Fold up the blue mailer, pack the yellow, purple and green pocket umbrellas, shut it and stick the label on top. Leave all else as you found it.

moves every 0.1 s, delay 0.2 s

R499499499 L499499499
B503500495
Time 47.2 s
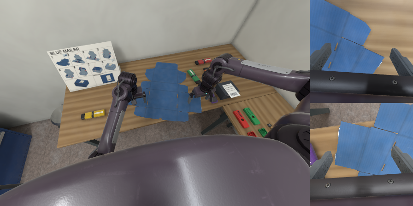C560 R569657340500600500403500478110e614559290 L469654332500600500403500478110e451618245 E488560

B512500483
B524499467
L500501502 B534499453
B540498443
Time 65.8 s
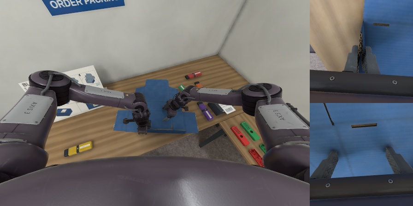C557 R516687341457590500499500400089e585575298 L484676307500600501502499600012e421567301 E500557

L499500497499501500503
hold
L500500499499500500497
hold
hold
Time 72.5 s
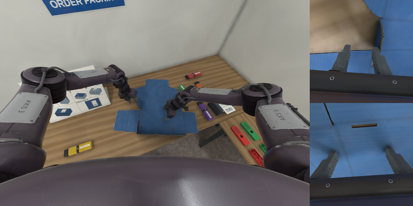C557 R516687341457590500499500400089e586575298 L463673358520598499598480498040e419564301 E500557

L530515498500500502500
L524519498
L516521498500500501500
L509519499
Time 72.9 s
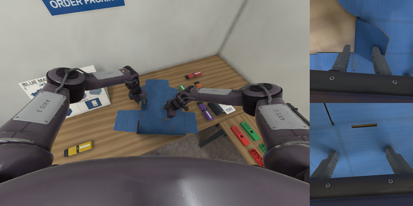C557 R516687341457590500499500400089e586575297 L477678357515599499599485498040e432567304 E500557

L505516499
L503514499
L501512499
L500507499
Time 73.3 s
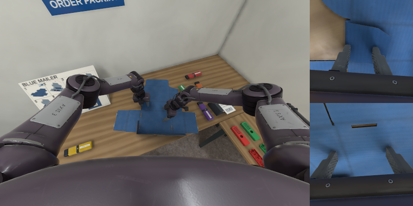C557 R516687341457590500499500400089e586575297 L481686357515599499599485498040e441573303 E500557

L500506499
hold
hold
R502497495500500495480
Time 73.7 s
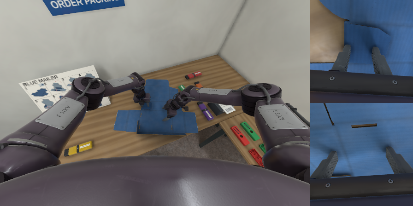C557 R516687341457590501499500400089e585576298 L481687358514599499599486498040e444575303 E500557

R505486493500501492500
R510475488500502491500e511478503
R516473478500501490500
R521474468499500490500
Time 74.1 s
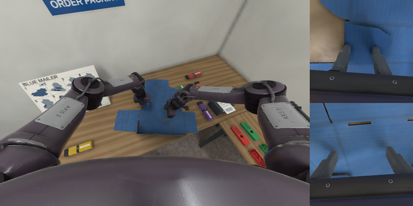C557 R518683339464593501498500400090e586573298 L482687358514599499599486498040e444575303 E500557

R524475462499500490500
R525475460499500490500
R525476458499500490500e518481491
R524480456499500490500e517482491
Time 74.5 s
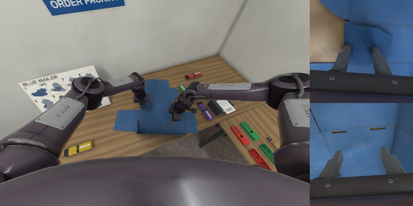C557 R527671324479598501498501400069e596563296 L481687358514599499599486498040e444575303 E500557

R522485454499500491500
R518492452499499493500
R516498450499499494500
R514503453499500494500
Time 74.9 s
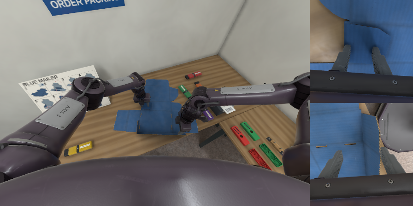C557 R538663305492600501498501400069e605556292 L481687358514599499599486498040e444575303 E500557

R511508460499500495500e501506498
R506518475e496509501
R502527491500500499500
R501525508
